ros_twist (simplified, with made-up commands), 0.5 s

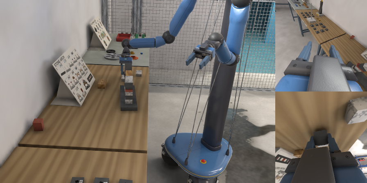R 514 -373 39, 16 30 -94, -87 49 0, 44. L 511 390 366, 86 35 -37, 38 -93 0, 62. Base. Camera 1339 1346 796, -43 -79 -43, -88 46 3

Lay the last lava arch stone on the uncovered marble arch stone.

right_twist: {linear: {x: 0.002, y: 0.003, z: 0.054}, angular: {x: 0.00, y: 0.00, z: 0.00}}
right_gripper: {position: 0.035}
left_twist: {linear: {x: 0.000, y: 0.000, z: 0.000}, angular: {x: 0.00, y: 0.00, z: 0.00}}
left_gripper: {position: 0.062}
cmd_vel: {linear: {x: 0.000, y: 0.000}, angular: {z: 0.000}}
